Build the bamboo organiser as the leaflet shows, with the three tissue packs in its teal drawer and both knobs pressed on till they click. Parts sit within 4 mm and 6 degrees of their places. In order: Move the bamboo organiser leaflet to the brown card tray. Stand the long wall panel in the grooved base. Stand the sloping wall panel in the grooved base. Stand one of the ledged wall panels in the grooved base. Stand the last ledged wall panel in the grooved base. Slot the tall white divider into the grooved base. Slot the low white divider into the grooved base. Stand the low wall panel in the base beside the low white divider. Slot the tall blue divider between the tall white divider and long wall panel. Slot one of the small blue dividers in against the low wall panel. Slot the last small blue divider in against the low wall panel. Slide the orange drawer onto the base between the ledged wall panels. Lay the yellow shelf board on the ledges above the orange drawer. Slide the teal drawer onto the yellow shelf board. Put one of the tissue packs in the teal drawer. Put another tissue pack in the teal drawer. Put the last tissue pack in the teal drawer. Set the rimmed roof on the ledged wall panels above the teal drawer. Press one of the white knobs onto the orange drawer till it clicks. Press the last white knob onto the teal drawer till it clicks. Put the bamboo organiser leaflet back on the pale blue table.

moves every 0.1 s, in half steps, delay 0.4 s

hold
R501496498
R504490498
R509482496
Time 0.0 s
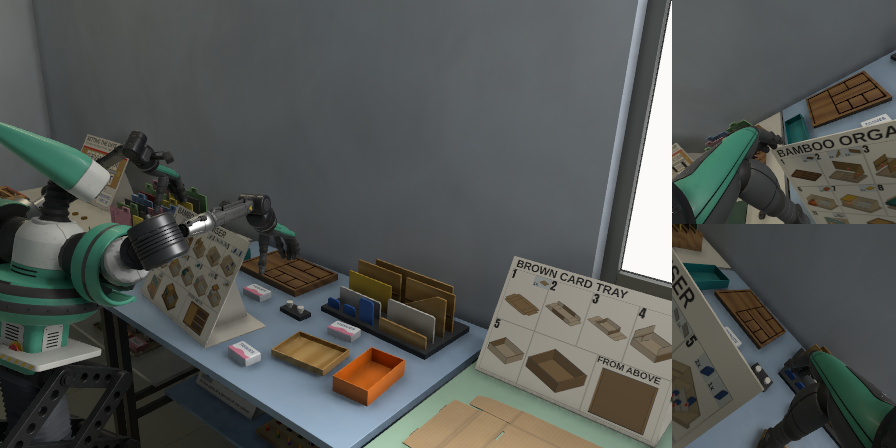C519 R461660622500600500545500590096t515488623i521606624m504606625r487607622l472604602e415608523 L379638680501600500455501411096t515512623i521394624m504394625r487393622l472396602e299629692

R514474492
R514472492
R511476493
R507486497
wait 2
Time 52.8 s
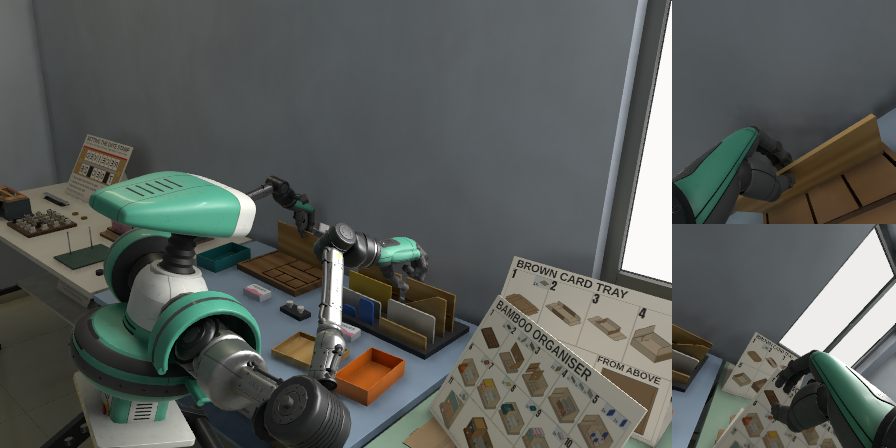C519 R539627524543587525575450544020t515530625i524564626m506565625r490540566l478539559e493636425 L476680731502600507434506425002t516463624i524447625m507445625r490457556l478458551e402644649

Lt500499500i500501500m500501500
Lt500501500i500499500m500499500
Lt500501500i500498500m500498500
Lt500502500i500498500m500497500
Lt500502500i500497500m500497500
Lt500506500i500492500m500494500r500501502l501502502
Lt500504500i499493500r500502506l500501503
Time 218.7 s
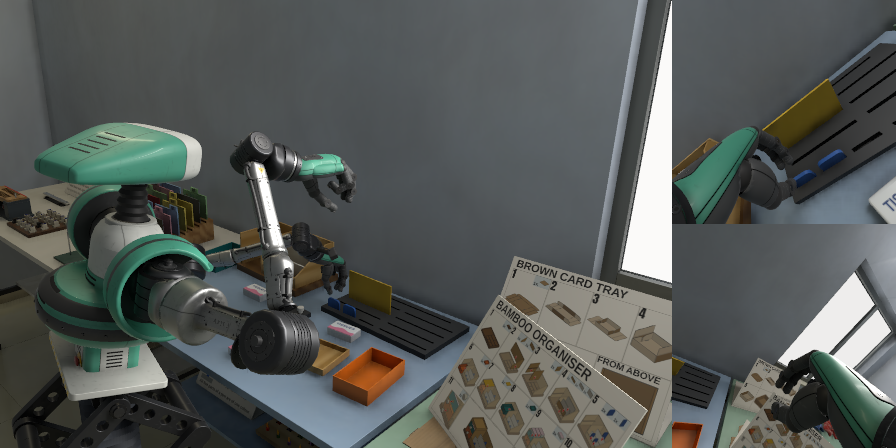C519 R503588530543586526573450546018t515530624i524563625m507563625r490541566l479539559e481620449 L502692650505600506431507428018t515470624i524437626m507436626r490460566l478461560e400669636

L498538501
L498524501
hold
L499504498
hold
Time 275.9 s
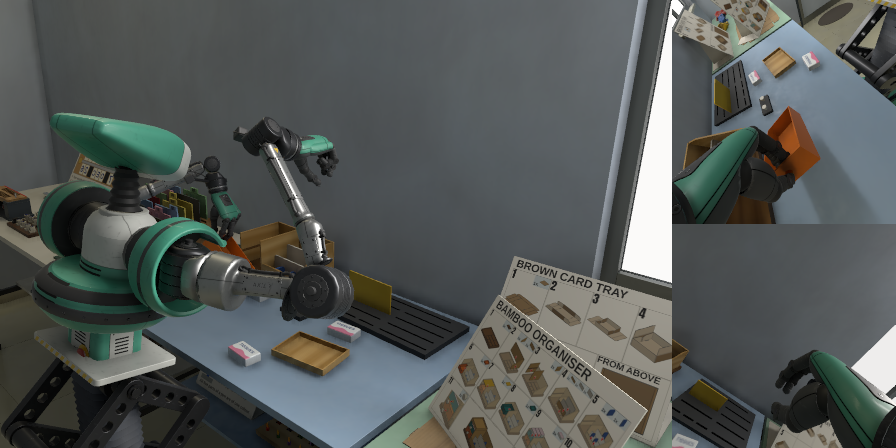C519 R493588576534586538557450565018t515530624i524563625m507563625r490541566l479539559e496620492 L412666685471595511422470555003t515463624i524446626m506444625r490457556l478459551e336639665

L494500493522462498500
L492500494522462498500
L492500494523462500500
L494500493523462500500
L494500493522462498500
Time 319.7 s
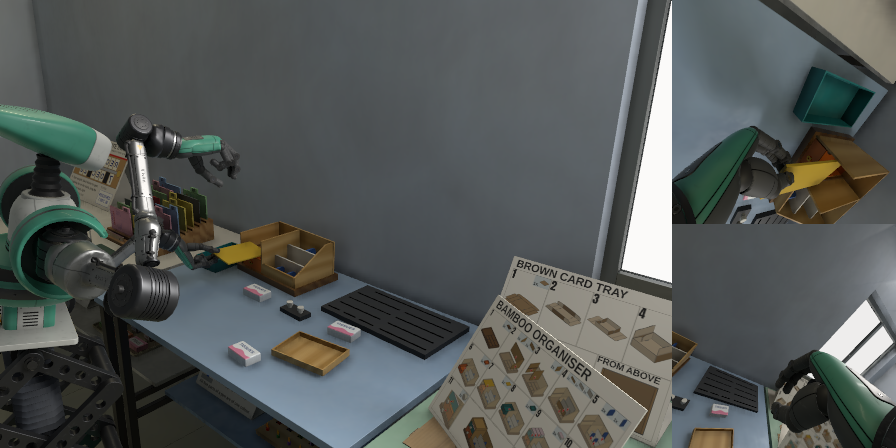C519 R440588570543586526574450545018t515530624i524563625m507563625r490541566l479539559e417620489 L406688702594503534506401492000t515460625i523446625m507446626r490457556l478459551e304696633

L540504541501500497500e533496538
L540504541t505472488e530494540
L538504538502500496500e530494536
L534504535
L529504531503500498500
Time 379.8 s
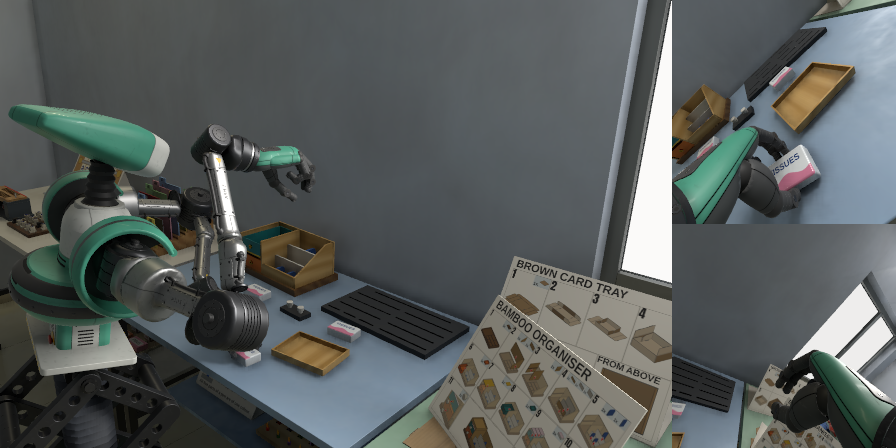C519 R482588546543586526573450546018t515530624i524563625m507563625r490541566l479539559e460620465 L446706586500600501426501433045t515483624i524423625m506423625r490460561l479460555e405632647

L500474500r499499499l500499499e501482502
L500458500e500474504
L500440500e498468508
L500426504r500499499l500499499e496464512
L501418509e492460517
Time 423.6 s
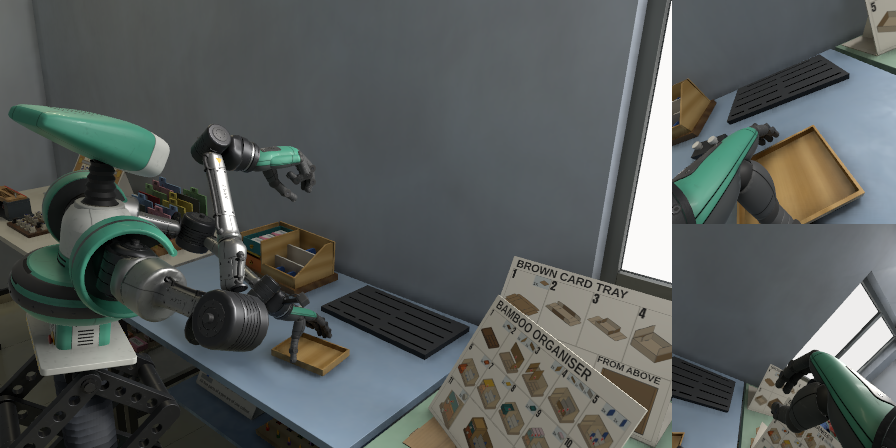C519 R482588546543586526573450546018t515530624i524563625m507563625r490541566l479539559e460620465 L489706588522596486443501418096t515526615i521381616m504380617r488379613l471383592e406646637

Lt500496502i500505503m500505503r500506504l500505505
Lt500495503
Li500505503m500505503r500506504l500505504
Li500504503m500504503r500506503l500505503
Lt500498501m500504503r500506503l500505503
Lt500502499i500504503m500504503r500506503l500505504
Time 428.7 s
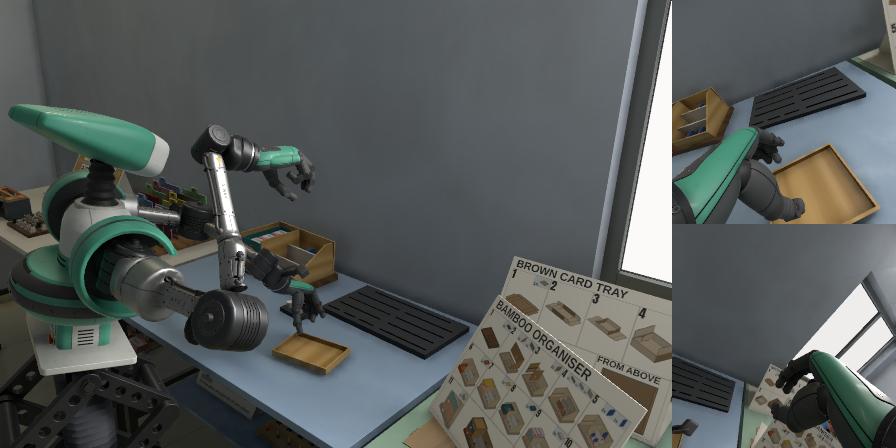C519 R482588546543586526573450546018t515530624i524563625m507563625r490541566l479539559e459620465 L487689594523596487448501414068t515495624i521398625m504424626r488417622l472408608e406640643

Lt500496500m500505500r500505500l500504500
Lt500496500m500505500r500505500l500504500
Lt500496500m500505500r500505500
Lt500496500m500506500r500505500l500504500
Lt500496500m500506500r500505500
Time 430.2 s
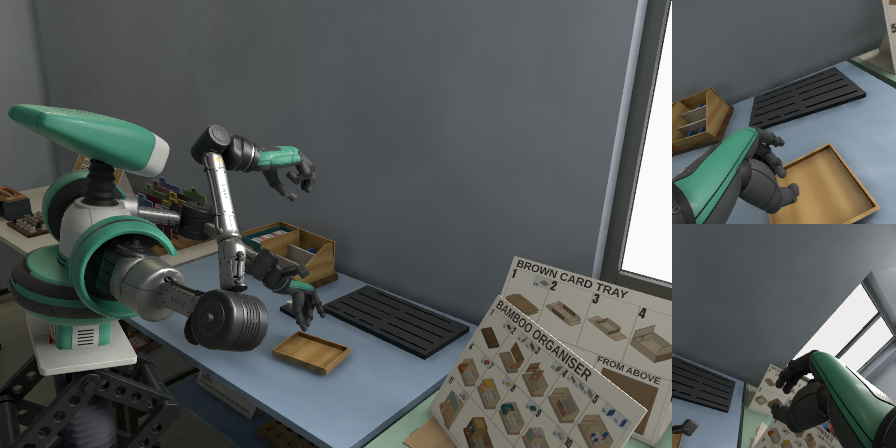C519 R482588546543586526573450546018t515530624i524563625m507563625r490541566l479539559e459620465 L487689594523596487448501414039t515477625i521398625m504449626r488442622l473429609e406640643

Lt500496500l500506500
Lt500495500l500506500
Lt499496500l500506500
Lt499495500l500506500
Lt500495500
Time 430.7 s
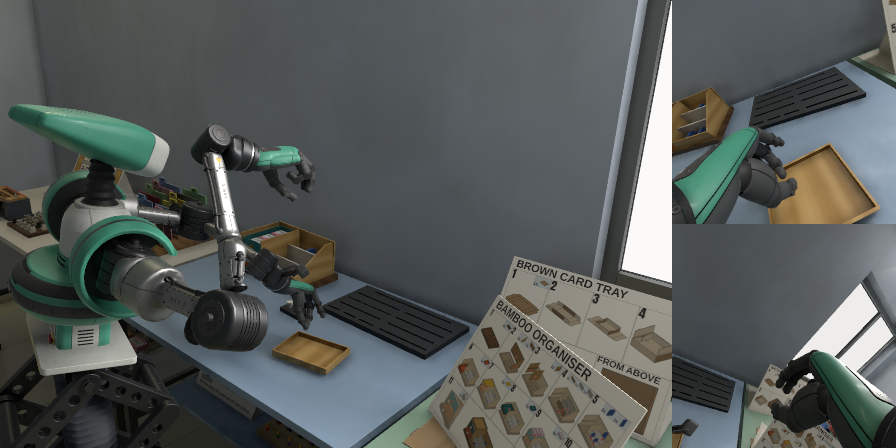C519 R482588546543586526573450546018t515530624i524563625m507563625r490541566l479539559e459620465 L487689594523596487448501414030t515469625i521398625m504450626r488449622l472437610e406640643

Lt500495500
Lt500495500
Lt500497499i500501500m500501499r499484500l499488500
Lt501491496i500504501m500502498r500481500l500481500
Lt500498500i500501500m499500500r500503499l500501500
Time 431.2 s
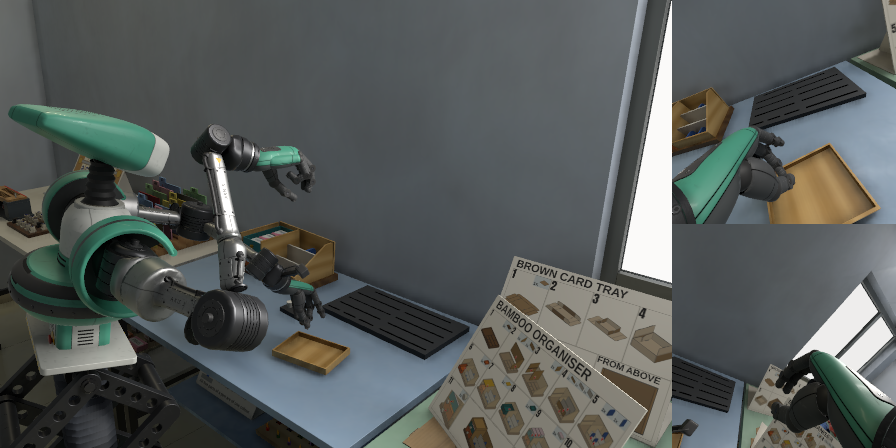C519 R482588546543586526573450546018t515530624i524563625m507563625r490541566l479539559e459620465 L487689594523596487448501414023t515462625i521398625m504450626r488449622l472446610e406640643

Li501498499r500506499l501507499
Ll501508499
Lr500505500l501506499
Li500496498r500504500
Li500496498r500505500
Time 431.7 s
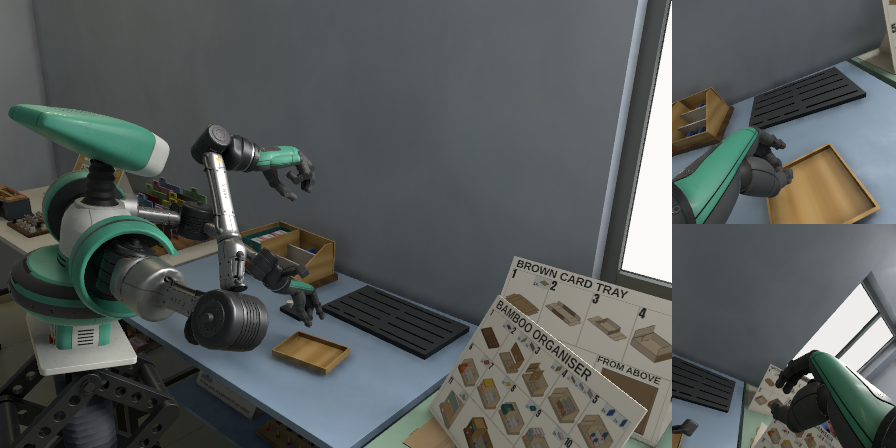C519 R482588546543586526573450546018t515530624i524563625m507563625r490541566l479539559e459620465 L487689594523596487448501414014t516455623i520404627m504450625r487436622l471434610e406640643

Lt500497498i500494498m501501499r500482500l500484501
Lt501491496i500497499m501503498l500480500
Lt501486493i500501500m501504497
Lt501488495i500501500m500504498
Lt500493497
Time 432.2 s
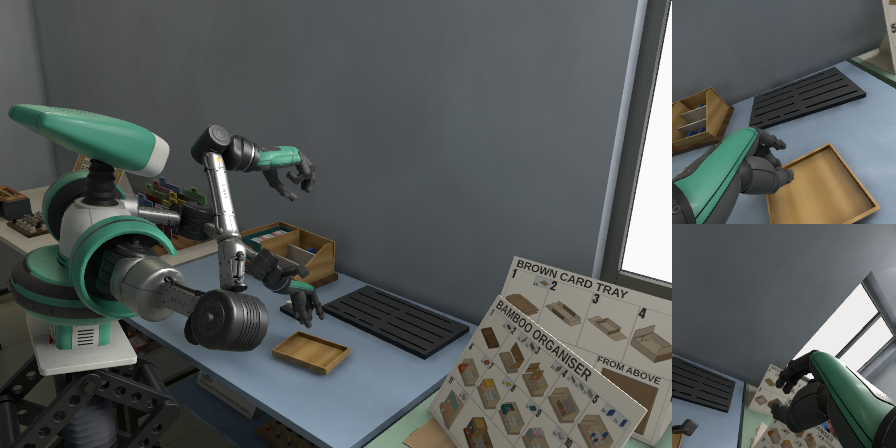C519 R482588546543586526573450546018t515530624i524563625m507563625r490541566l479539559e459620465 L487689594523596487448501414015t515457625i521405627m503449626r487447621l472447609e406640643

hold
hold
hold
hold
hold
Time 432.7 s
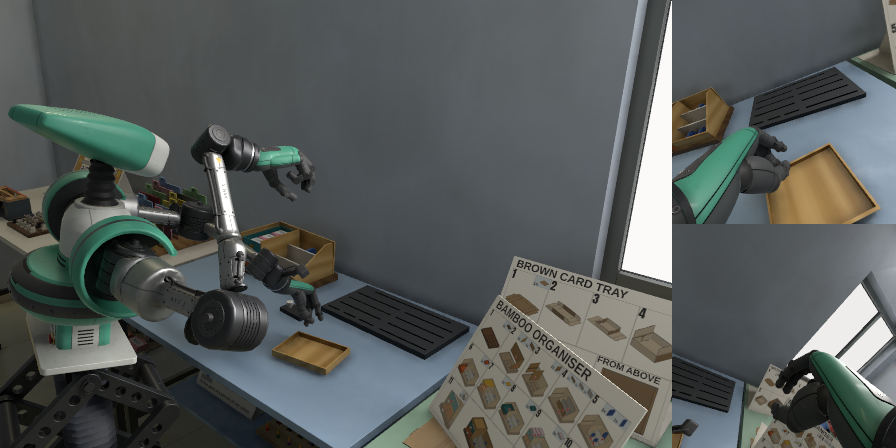C519 R482588546543586526573450546018t515530624i524563625m507563625r490541566l479539559e459620465 L487689594523596487448501414000t517444619i521410628m504453624r487429622l472427609e406640643

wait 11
L503504493502500503500t499501501i500495499m500499500r500499500l500499500
L505510485504500507500t497523508i500488497m499480505r500486501l500488499
L510520478506500510500t497557506i500479493m499447502r500466497l499470494
L510526475507500512500t500576495i500475489m500437495r501460493l496461485
L510530478507500512500t499557489i500482491m501451488l500476489
L507528481505500508500t499530489i501488493r500485495l502489492
L504522491503500505500t499511494i501491494m501491495r500491496l502494495
L501514497i501493495
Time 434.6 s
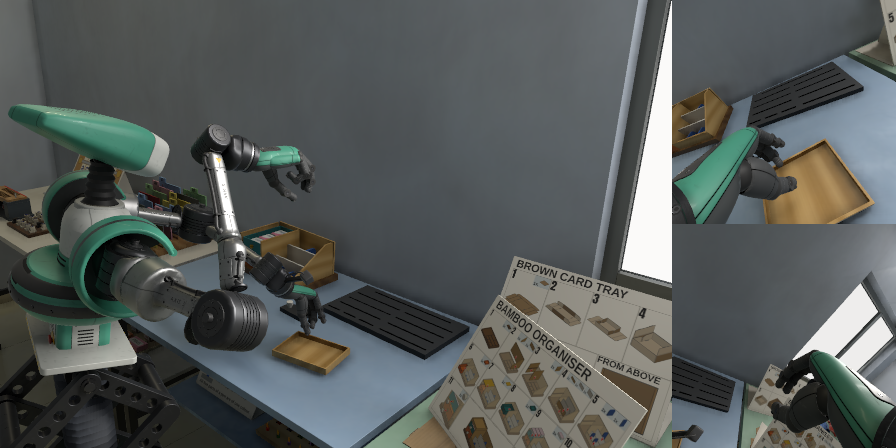C519 R482588546543586526573450546018t515530624i524563625m507563625r490541566l479539559e459620465 L488692591518598490448501415060t515481627i521396625m503416628r487404621l471404606e408640639

Li500493495
Li500494495
Li500495496
Li500496496
Li500496497
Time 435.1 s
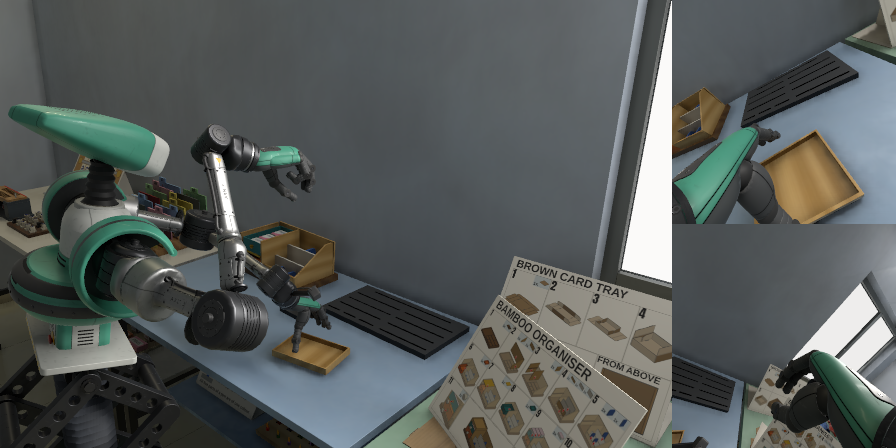C519 R482588546543586526573450546018t515530624i524563625m507563625r490541566l479539559e459620465 L489698588512599493448501415096t515526615i521382619m504380617r488379613l472384593e411642631

Li500496497
Li501496497
Li501496497
hold
Li500497497
Li500497497
Li500497497
Li500496496
Li500496496
Li500496496
Li500497497
Li500497497
Li500497497
Li501497497
L500506500i501496497
L500516500i500496497
L500530500i500496496
L500540500i500496497e492528491
L500540500i500497497e491532489
L500530500i500497497
L500514500i500497497
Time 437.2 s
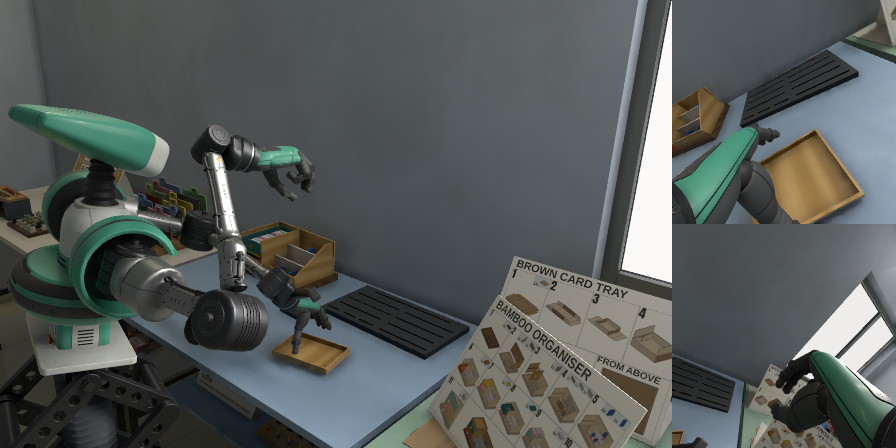C519 R482588546543586526573450546018t515530624i524563625m507563625r490541566l479539559e459620465 L489700588512599493448501415096t515527615i521380618m504380617r488379613l472383593e410643631

L500506500i501496497
Li501496496
Li500496496
Li500497497
Li500497497
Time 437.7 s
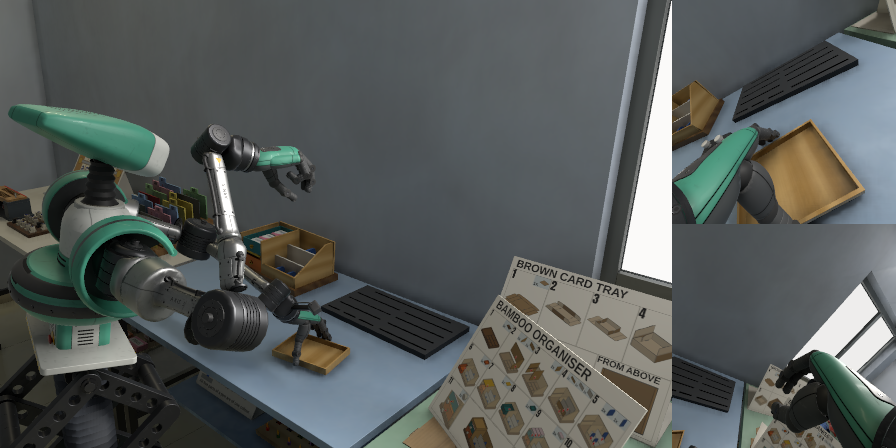C519 R482588546543586526573450546018t515530624i524563625m507563625r490541566l479539559e459620465 L489707588512599493448501415096t515527615i521380618m504380617r488379613l472383593e409648629

Lt500499501i500500499m500500501r500501501l500502502
Lt500495503i500518508m500504504r500505504l500505505
Lm500505504
Li500508503m500506503r500506504l500505504
Lt501500499m500507503r500507504l500504503
Lm500506503r500507503l500504503
Lr500506503l500505504
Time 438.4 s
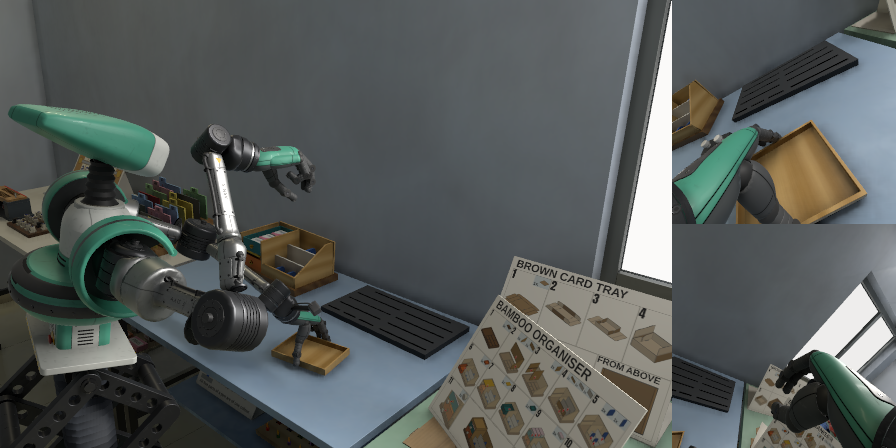C519 R482588546543586526573450546018t515530624i524563625m507563625r490541566l479539559e459620465 L489708588512599493448501415096t515525616i521389622m504382619r488382615l472387596e409648629

Lm500504502r500505502l500506504
Lm500504502r500504501l500506503
Lm500504501r500504501l500504502
Lm500504501r500506500l500498499
Lm500506500r500506500l500495497
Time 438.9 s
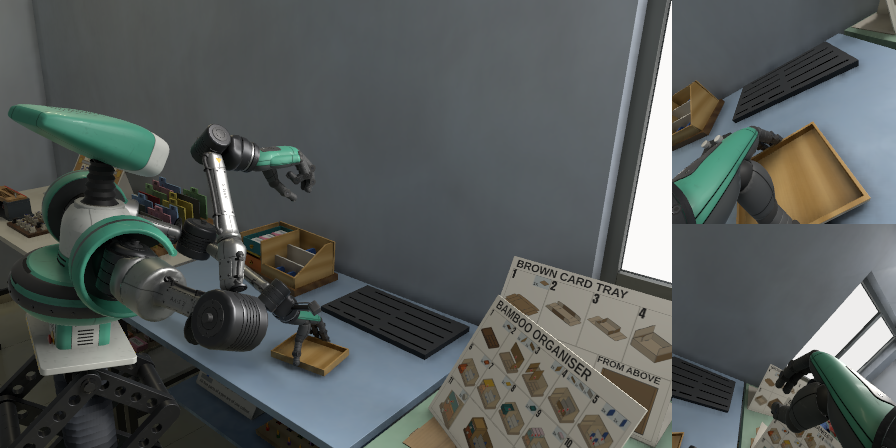C519 R482588546543586526573450546018t515530624i524563625m507563625r490541566l479539559e459620465 L489707588513599494448501415096t516526614i521391623m504391623r488392621l472395602e409648629

Lm500506500r499500500
Lt499497502i500504502m500501501r500502501l500501500
Lt499492504i500506502m500501501r500503501l500501501
Lt499488506i500508503m500503501l500502501
Lm500504500
Lt499490504m500505500l499498499
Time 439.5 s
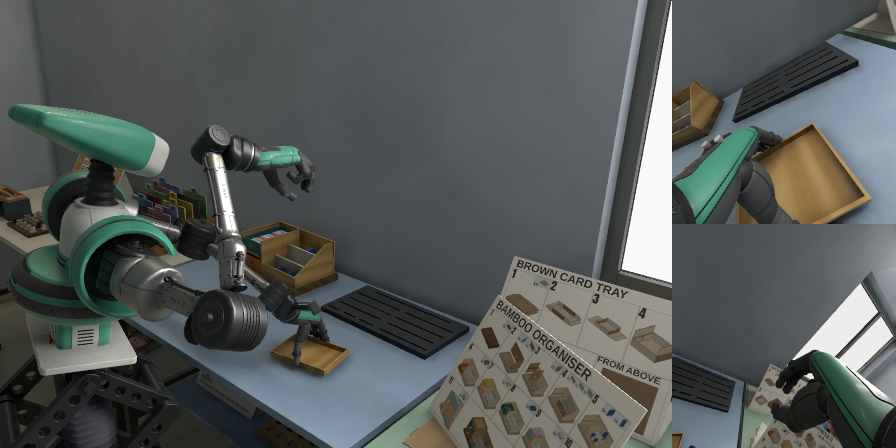C519 R482588546543586526573450546018t515530624i524563625m507563625r490541566l479539559e459620465 L489707588513599494448501415096t516527614i521392623m504397625r487396621l472395602e409648629

Li500510503r500505501l499497498
Lt498492503
Lm500506501l500501501
L500500500500500500500i500509503l500502501
hold
Lr501505501l500498499
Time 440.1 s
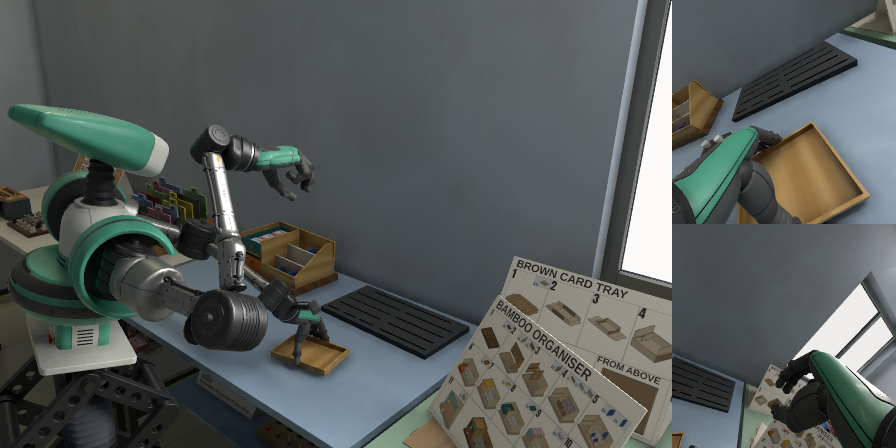C519 R482588546543586526573450546018t515530624i524563625m507563625r490541566l479539559e459620465 L489707588512599493448500415096t516525616i521392623m504395625r487395621l472395602e409648629

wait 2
Lt499496502i500505502m500503501r500503501
Lt501500500i500501500m500501500r499500500l500502501
Lt500501500i500499500m500499500r500499500l500501500
Lt500502499i500498499m500498500r500498500l500499499
Li500497498m500497499r500497500l500497498
Lt500502498i500494497m500497499r500497500l500496498
Lt500503496i500491495m500497498r500497499l500497498
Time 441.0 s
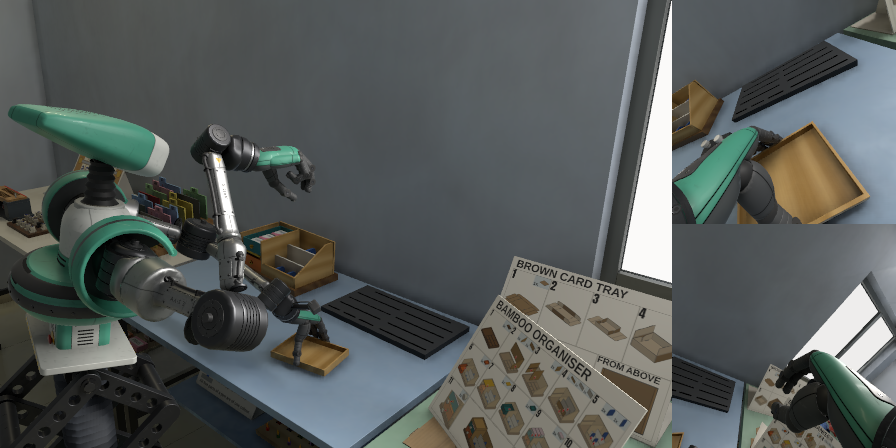C519 R482588546543586526573450546018t515530624i524563625m507563625r490541566l479539559e459620465 L489707588512599493448500415096t516526615i521392623m504395625r487395621l472396602e409648629

Lt500502497i500490494
Lt500499500i500493495l500499499
Lt499499502i500493495m500494497r500495497l499493495
Lt499499502i500495495m500490494r500492495l500493495
Lt499498502r500492495
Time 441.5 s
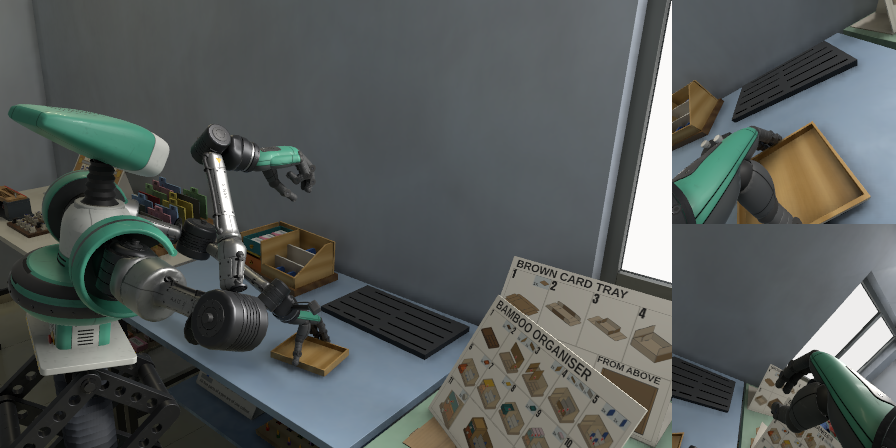C519 R482588546543586526573450546018t515530624i524563625m507563625r490541566l479539559e459620465 L489707588512599493448500415096t516531611i521388621m504391624r487391620l472393600e409648629

Lt499497502i501498497r500494496l500495496
Lt500496502i501500499m500499499
hold
Ll499499499
hold
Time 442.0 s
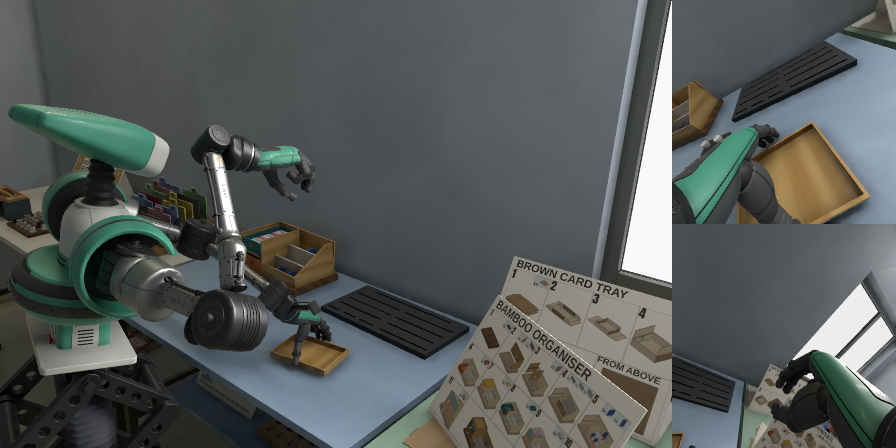C519 R482588546543586526573450546018t515530624i524563625m507563625r490541566l479539559e459620465 L489707588512599493448500415096t515528614i521381616m504381618r487382615l473387596e409648629

L497502499503500498500
L496504498505498497500
L496504493505498497500t499500500
L495502492505500497500
L496500493505500497500
L497500495e497510495
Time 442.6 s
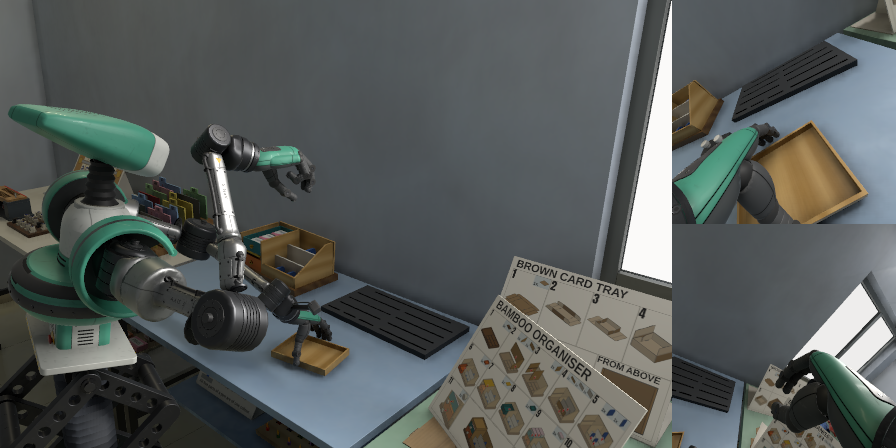C519 R482588546543586526573450546018t515530624i524563625m507563625r490541566l479539559e459620465 L489707588512599493448500415096t516525615i521382616m504381617r487380614l472385595e409648629

hold
hold
hold
Lt500496503i500503503m500505504r500506504l500505504
Lt500495503m500505503
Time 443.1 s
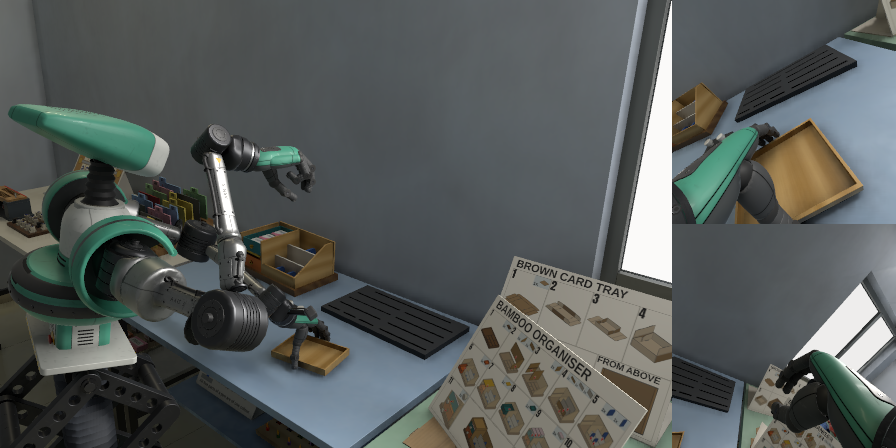C519 R482588546543586526573450546018t515530624i524563625m507563625r490541566l479539559e459620465 L488708587515599498449506414096t515525615i521382616m504381617r487380613l472386595e409649627

Li500504503m500505503r500506504l500505504
Li500507504m500505503r500506503l500507504
Lt500498501i500507504m500505503r500506503l500507504
Lt500503498i500501500m500505503r501500500l500504503
Lm500505503r500498499l499500501
Lt500498501i500504502m500500499r500501500
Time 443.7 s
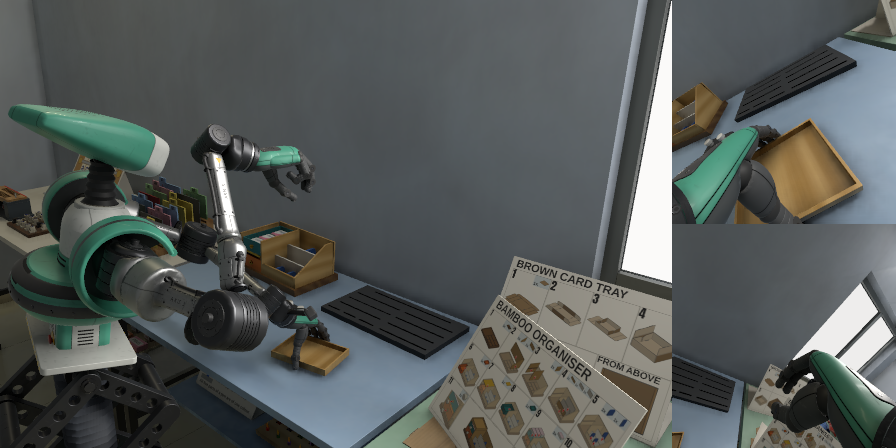C519 R482588546543586526573450546018t515530624i524563625m507563625r490541566l479539559e459620465 L488708587515599497449506414096t515521618i521384619m504385620r487385617l472392600e409650627

Lt500493503i500506503m500501499r500501500
Lt500490504i499508504m500503500
Lm500504501
Lt500494502i499509503m500505501
L499498503i500510503
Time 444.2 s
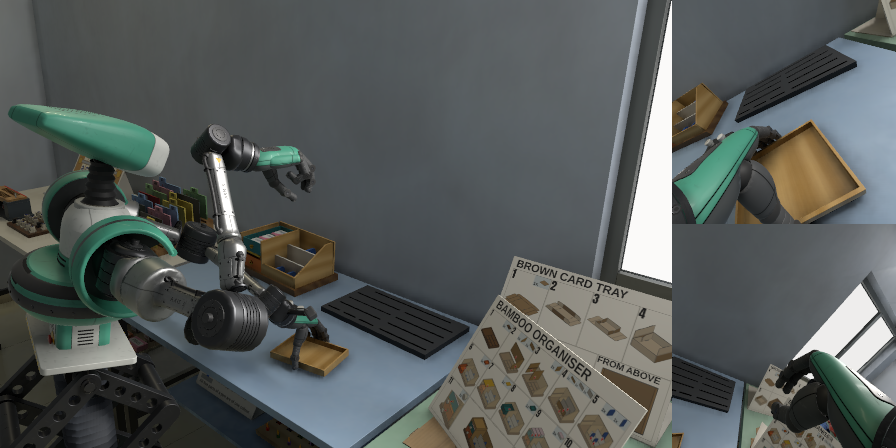C519 R482588546543586526573450546018t515530624i524563625m507563625r490541566l479539559e459620465 L488708587515599498449506414096t515523617i521387620m504390624r487388619l472397603e409649627

L499492503t499496501i500509503
L500484500
L500476500
L500474500
L500472500
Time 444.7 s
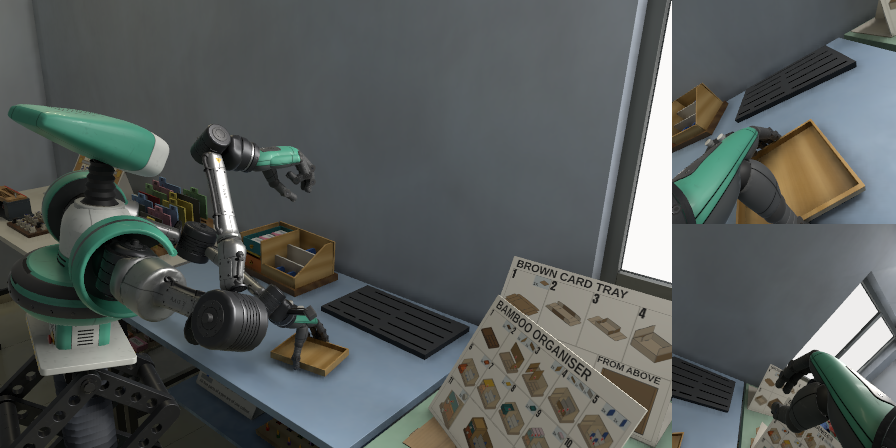C519 R482588546543586526573450546018t515530624i524563625m507563625r490541566l479539559e459620465 L488708587515599498448506414096t516518619i521388621m504389623r488388618l472397603e409649627

L500478500
L500486500t498496501m500506501
L500494500
hold
hold
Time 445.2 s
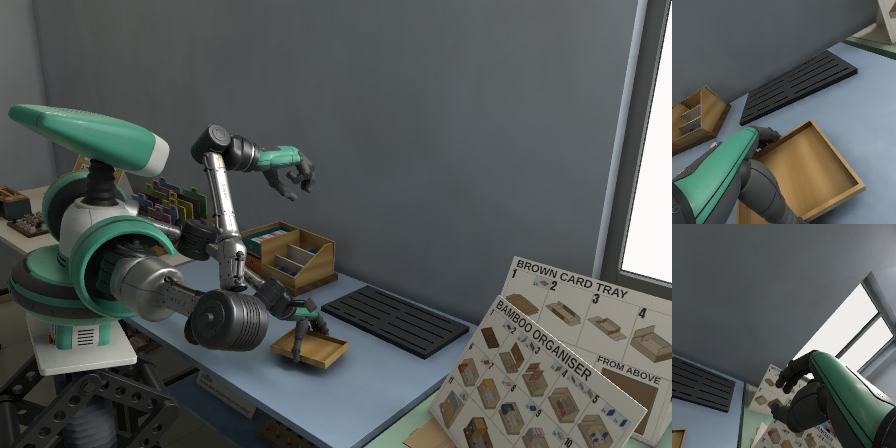C519 R482588546543586526573450546018t515530624i524563625m507563625r490541566l479539559e459620465 L488702587515599497449506414096t516519619i521388621m504389623r488388618l472397603e409648628

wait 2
L500490500
L500480500
L498466504
L496460512500498500500
L491456524500494500500
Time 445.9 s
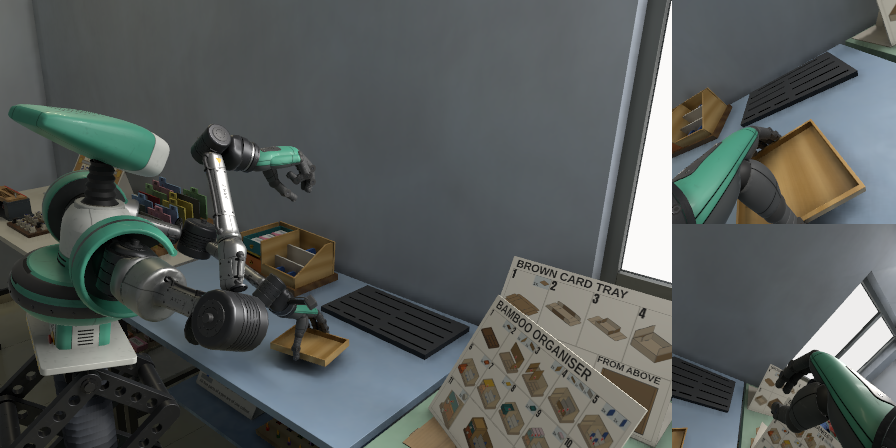C519 R482588546543586526573450546018t515530624i524563625m507563625r490541566l479539559e459620465 L488701587515599497449506414096t515519619i521388621m504390623r488388618l472398603e409647629

L490454537500490500500e496480528
L485454552500486500500e492478536
L481456568501482502500e487482543
L475468581501478502500e478490549
L473478592500474500500e473494552
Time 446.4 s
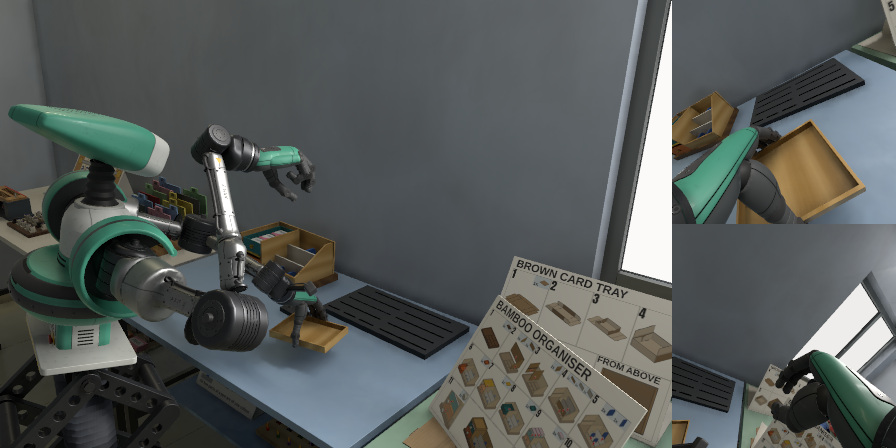C519 R482588546543586526573450546018t515530624i524563625m507563625r490541566l479539559e459620465 L487692590515599498451506413096t515519619i521388621m504390623r488388618l472398603e409645631

L473480597500474500500
L471484598501474502500
L470484599501474502500
L471484601500472500500e464492548
L471482601500472500500e465490545
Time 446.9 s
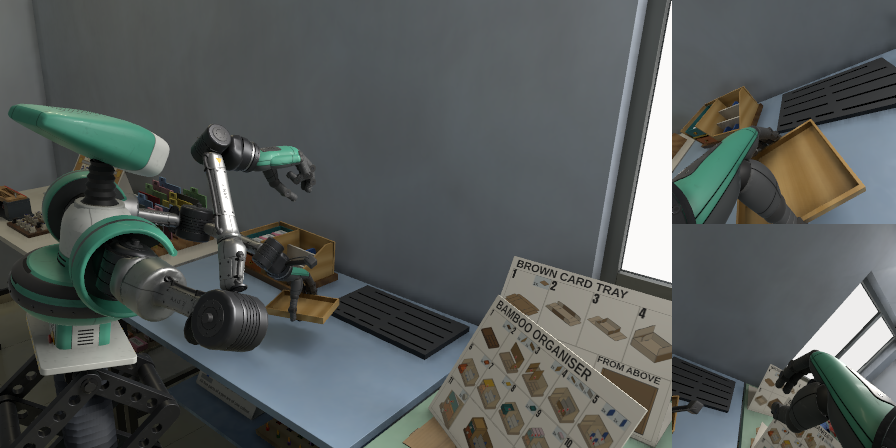C519 R482588546543586526573450546018t515530624i524563625m507563625r490541566l479539559e459620465 L482684609516599500468506406096t515519619i521388621m504390623r488388618l472398603e405641643

L472482600500472500500e464490541
L471484601501474502500e464490537
L471484601501474502500e464490534
L470484599501472502500e465490531
L471484598500472500500e467490530
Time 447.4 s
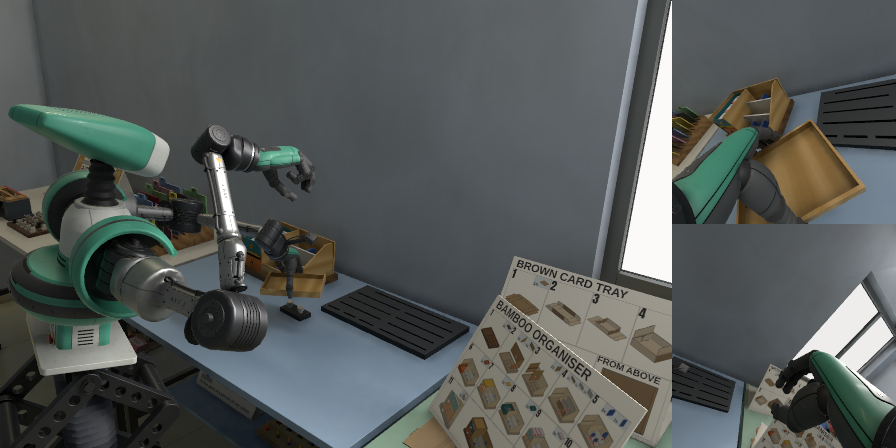C519 R482588546543586526573450546018t515530624i524563625m507563625r490541566l479539559e459620465 L474680634515599504490505401096t515519619i521388621m504390623r488388618l472398603e396640655

L472482600500474500500e467488527
L472484600500474500500t498496501l501500500e470488523
L471482601500472500500e472486520
L471482598500472500500e477486516
L471482598501474502500e481486514
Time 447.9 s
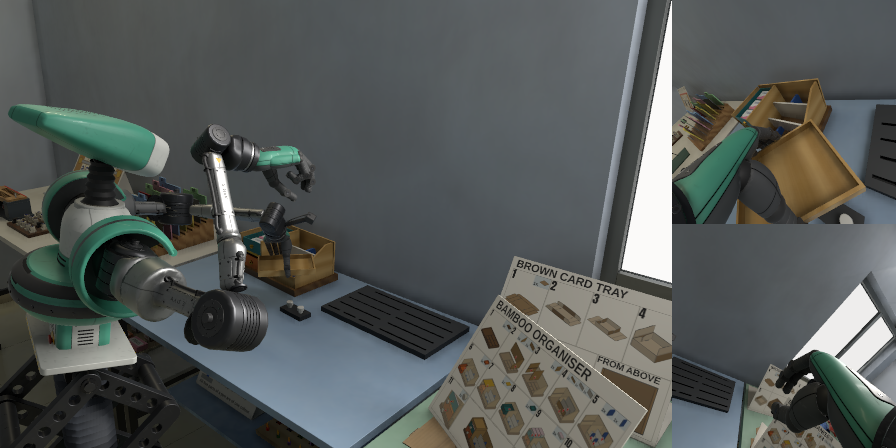C519 R482588546543586526573450546018t515530624i524563625m507563625r490541566l479539559e459620465 L467676660513599507514505401096t515519619i521388621m504390623r488388619l472398603e387638664

L472484600501474502500e484486512
L472484600502474499500e487486510
L471484601502472499500e491484508
L472482600502472499500t500496501l499500500
L472482600500474500500
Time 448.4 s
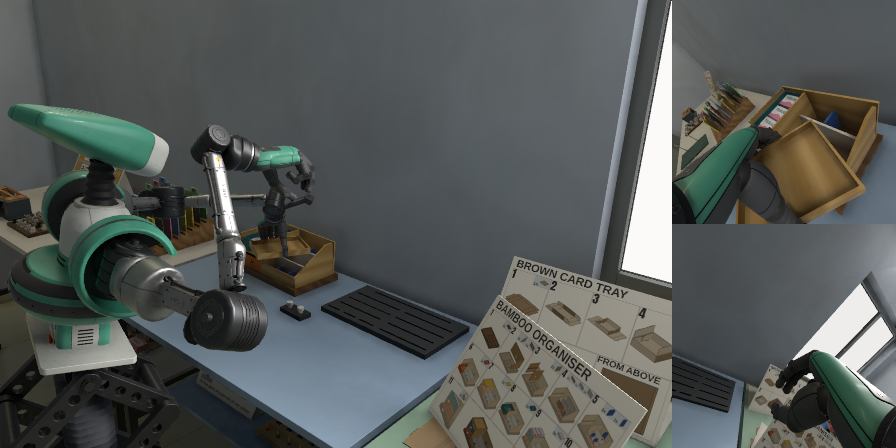C519 R482588546543586526573450546018t515530624i524563625m507563625r490541566l479539559e459620465 L460672685511599509536505407096t515519619i521388621m504390623r488388619l473397603e380635669

L472486595500474500500
L473488590503476501500
L479492576503480501500
L483496564502482499500
L488500550502486499500
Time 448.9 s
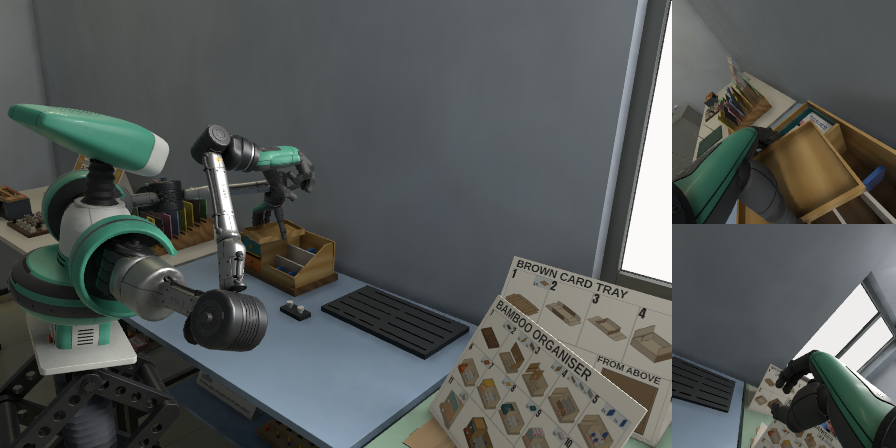C519 R482588546543586526573450546018t515530624i524563625m507563625r490541566l479539559e459620465 L452669711508599511557504418096t515519619i521388621m504390623r488388619l473398604e378631671

L491504534503490501500
L495506519
L498506508502498499500
L499502503
hold
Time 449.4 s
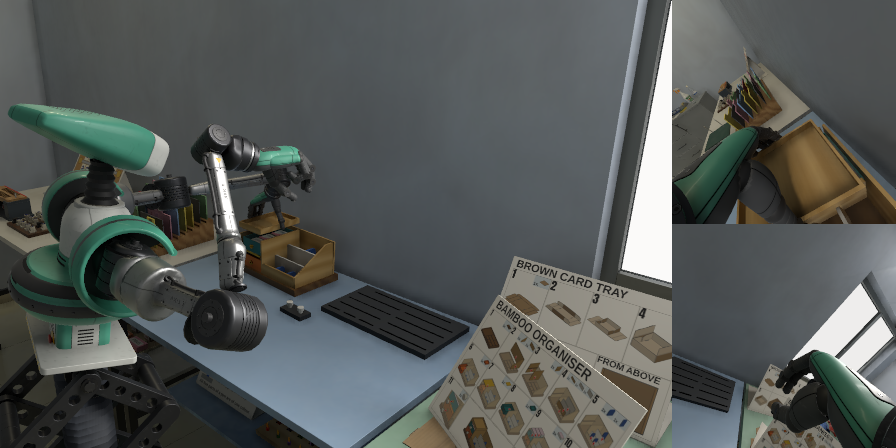C519 R482588546543586526573450546018t515530624i524563625m507563625r490541566l479539559e459620465 L447668728506599512570504428096t515519619i521388621m504390623r488388619l472399604e383628668

L500498500
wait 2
L500502500
L501504502497500499500i501507502m500505501l499498499
L501510502494502499500
L502512503493502497500
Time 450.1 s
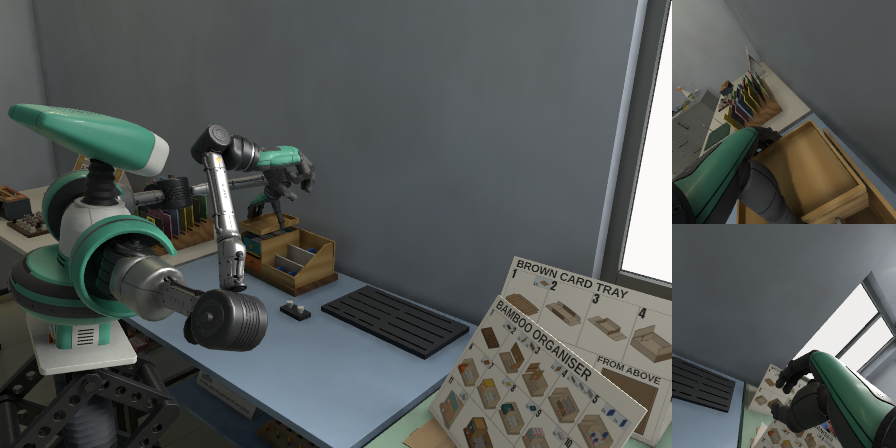C519 R482588546543586526573450546018t515530624i524563625m507563625r490541566l479539559e459620465 L447669730506599513571505430096t515519619i521388621m504390623r488388619l472398604e385628667

L502512503495502496500
L501506502
L500502500
L500500500499500498500
hold
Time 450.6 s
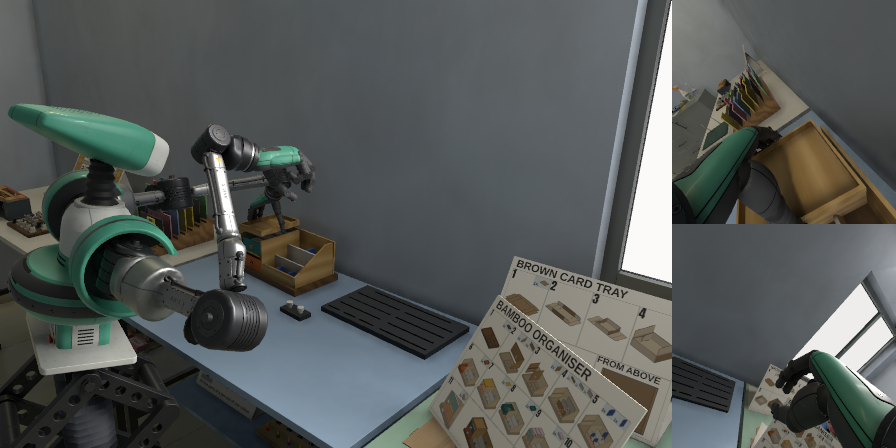C519 R482588546543586526573450546018t515530624i524563625m507563625r490541566l479539559e459620465 L447671730507599510570502429096t515519619i522389621m504390623r488388619l472397603e386628667

hold
hold
hold
L499500498
L499504498
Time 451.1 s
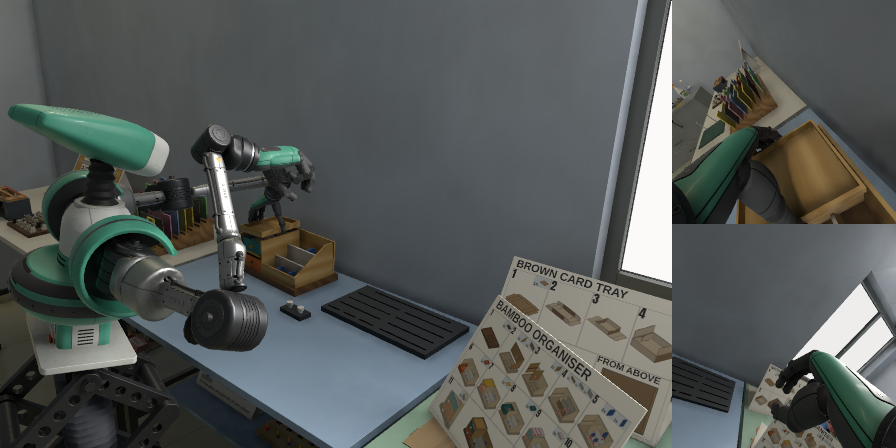C519 R482588546543586526573450546018t515530624i524563625m507563625r490541566l479539559e459620465 L447673731509599509570500429096t515519619i522389621m504390623r488388619l472397603e386628667

L499506498
L500506500
L498504501
L497502502501500502500
L498502501506500506500
L500504500507500507500
L501504497
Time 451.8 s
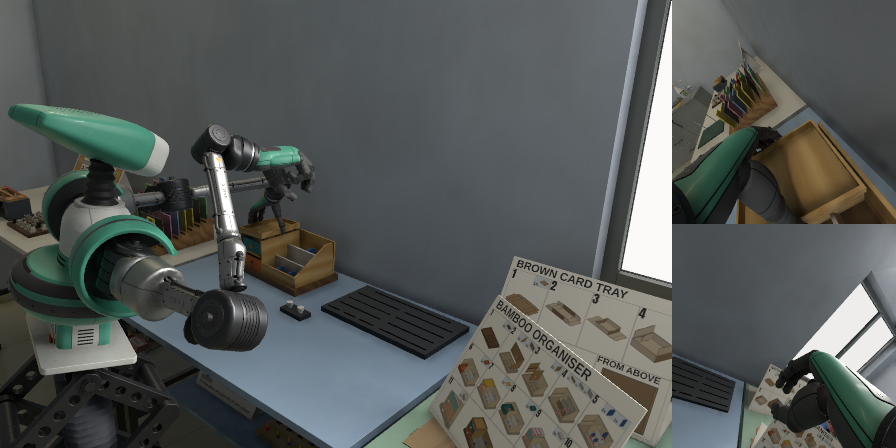C519 R482588546543586526573450546018t515530624i524563625m507563625r490541566l479539559e459620465 L447674730509599509570500429096t515519619i522389621m504390623r488388619l472397603e385629667

L501502497503500501500
hold
hold
Li499506502
hold
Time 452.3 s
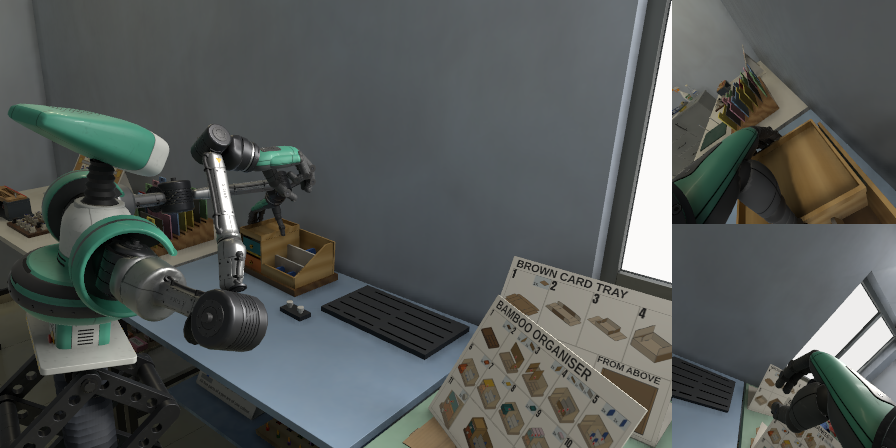C519 R482588546543586526573450546018t515530624i524563625m507563625r490541566l479539559e459620465 L447675731505599512570505429096t515519619i522389621m504390623r488388619l472396603e387629666

hold
Lt499498501i500503502m500503501
L500500500500500500500t500501500i501500500m500501500
Lt500501499i500500499m500499499r500499499l500499500
Lt497501499i500499499m500498499r500498499l500498499
Lt501502499i500498498m500498498r500497498l500497498
Lt505503498i500497498m500497498r500496498
Lt502505497i500494496m500492495r500493496l500493495
Lt498503498i499495497l500489491
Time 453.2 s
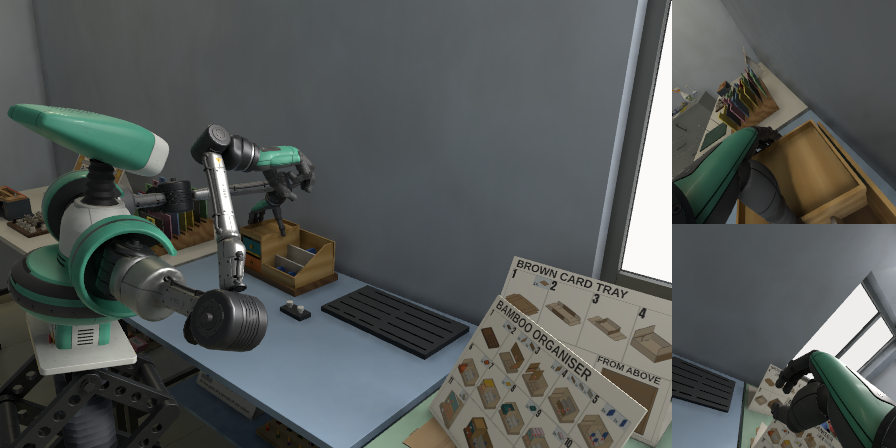C519 R482588546543586526573450546018t515530624i524563625m507563625r490541566l479539559e459620465 L447675731505599513570506428096t515521618i522387620m504389623r488388618l472396603e386630666

hold
hold
Lr500499499
hold
hold
